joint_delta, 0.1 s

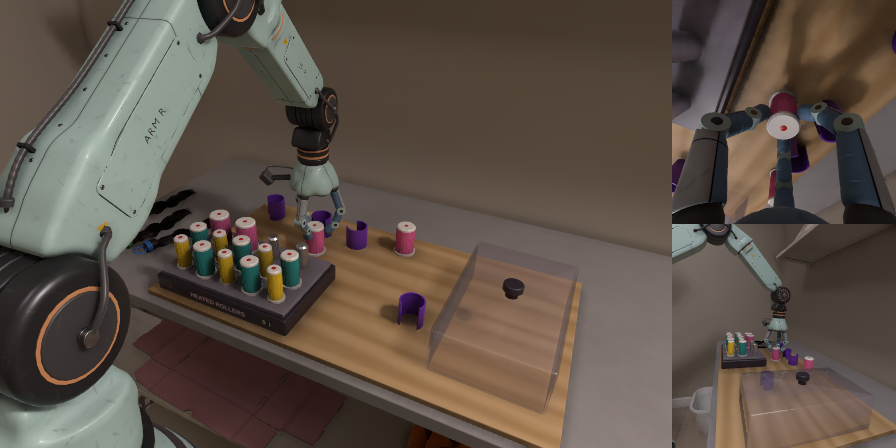R joints 3 39 87 1 46 4, 547 -34 68, 0 0 -100, 99 -14 0, 36, tips 0 -27 146, 22 13 146, -22 13 147. Torso joints 277. Base. Camera -234 -344 578, 81 27 -51, 32 -95 0

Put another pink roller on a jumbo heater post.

R500500500500500500483t500506498i492496497m509495496
